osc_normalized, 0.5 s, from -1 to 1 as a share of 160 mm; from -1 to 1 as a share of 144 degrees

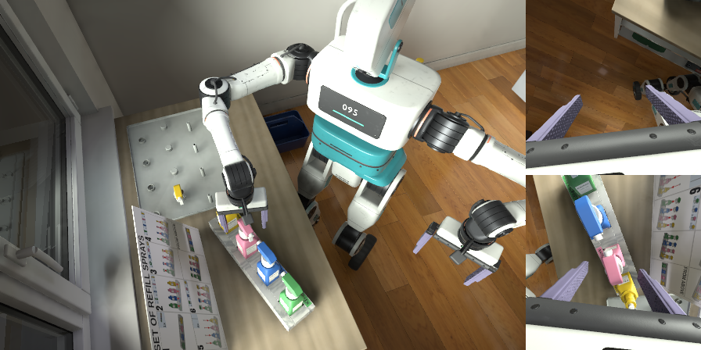R 525 -82 222, 0 0 -100, 71 -71 0, 100. L 300 410 254, 0 0 -100, 0 -100 0, 128. Base. Camera 839 264 1168, -43 -36 -83, -63 78 -2

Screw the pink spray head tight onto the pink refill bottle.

[-0.002, 0.002, 0.000, 0.000, 0.000, 0.000, 0.02, 0.000, 0.000, 0.000, 0.000, 0.000, 0.000, -1.00, 0.000, 0.000, 0.000]
